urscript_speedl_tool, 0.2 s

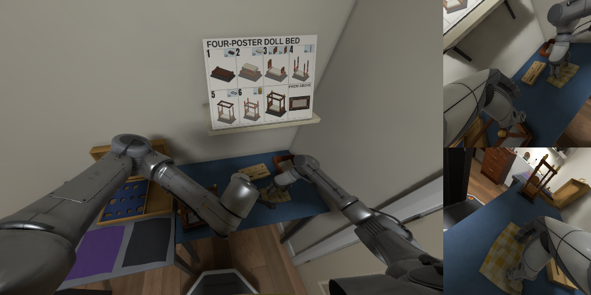R 310 767 412, 0 100 0, -99 0 -17, 67, tips 12 10 134, 26 93 135, 7 92 135, -11 44 71. L 76 551 284, 0 100 0, -13 0 -99, 32, tips 15 -27 134, 25 -75 135, 7 -75 135, -11 -43 72. Base. Head -4 45. Camera 784, 0 71 70, 100 0 0

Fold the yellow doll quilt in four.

speedl(in_tool([0.000, 0.000, -0.014, 0.00, 0.00, 0.00]), a=5) # right
rq_move(89) # right
set_thumb([0.000, 0.000, 0.000]) # right
set_index([0.000, 0.000, 0.000]) # right
set_middle([0.000, 0.000, 0.000]) # right
set_ring([0.000, 0.000, 0.000]) # right
speedl(in_tool([0.000, 0.000, 0.000, 0.00, 0.00, 0.00]), a=5) # left
rq_move(176) # left
set_thumb([0.000, 0.000, 0.000]) # left
set_index([0.000, 0.000, 0.000]) # left
set_middle([0.000, 0.000, 0.000]) # left
set_ring([0.000, 0.000, 0.000]) # left
set_base([0.000, 0.000, 0.00])
set_head([0.00, 0.00])
